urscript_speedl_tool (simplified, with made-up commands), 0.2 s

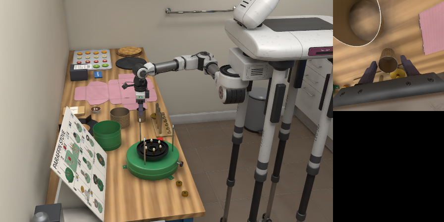R -123 925 1686, 0 100 0, -4 0 100, 66. Base. Camera 1768, 1 48 88, 100 -1 0

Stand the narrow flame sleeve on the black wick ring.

speedl(in_tool([0.002, -0.001, 0.009, 0.00, 0.00, 0.00]), a=5)
rq_move(102)
set_base([0.000, 0.000, 0.00])
